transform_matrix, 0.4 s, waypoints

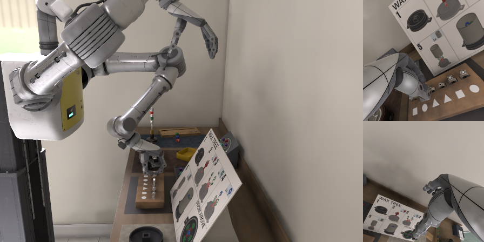R 557 -155 1358, 0 0 -100, 100 0 0, 104, tips 9 -10 133, 25 112 135, 7 113 135, -11 113 131. L 425 -4 874, 11 0 -99, -97 -23 -10, 0, tips 18 -40 123, 19 -62 125, 7 -47 76, -11 -44 68. Base. Camera 585 -1156 1468, -5 95 -31, 100 6 2
right matrix: 0.000 1.000 -0.002 0.557 1.000 0.000 0.000 -0.155 0.000 -0.002 -1.000 1.358; gripper: 0.104; thumb: 0.009 -0.010 0.133; index: 0.025 0.112 0.135; middle: 0.007 0.113 0.135; ring: -0.011 0.113 0.131
left matrix: 0.232 -0.967 0.105 0.425 -0.972 -0.233 -0.002 -0.004 0.027 -0.102 -0.994 0.874; gripper: 0.000; thumb: 0.018 -0.040 0.123; index: 0.019 -0.062 0.125; middle: 0.007 -0.047 0.076; ring: -0.011 -0.044 0.068
base: 0.000 0.000 0.000

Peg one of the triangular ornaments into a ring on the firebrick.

right matrix: 0.000 1.000 -0.002 0.557 1.000 0.000 -0.001 -0.155 -0.001 -0.002 -1.000 1.358
left matrix: 0.244 -0.962 0.118 0.426 -0.969 -0.247 -0.006 -0.003 0.035 -0.113 -0.993 0.861; thumb: 0.018 -0.043 0.122; index: 0.019 -0.058 0.123; middle: 0.007 -0.047 0.077; ring: -0.011 -0.044 0.067
